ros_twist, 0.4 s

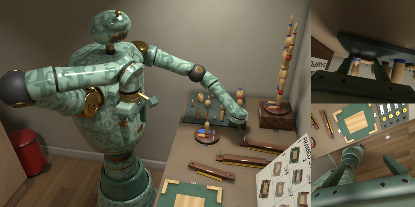R 299 -289 407, 0 0 -100, -1 -100 0, 110. L 548 403 29, -10 79 -61, -99 -13 -1, 54. Base. Camera 665 -896 953, -36 76 -54, 92 38 -7

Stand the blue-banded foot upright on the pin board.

right_twist: {linear: {x: 0.000, y: 0.000, z: 0.000}, angular: {x: 0.00, y: 0.00, z: 0.00}}
right_gripper: {position: 0.110}
left_twist: {linear: {x: 0.003, y: 0.001, z: 0.014}, angular: {x: -0.05, y: 0.00, z: 0.00}}
left_gripper: {position: 0.069}
cmd_vel: {linear: {x: 0.000, y: 0.000}, angular: {z: 0.000}}
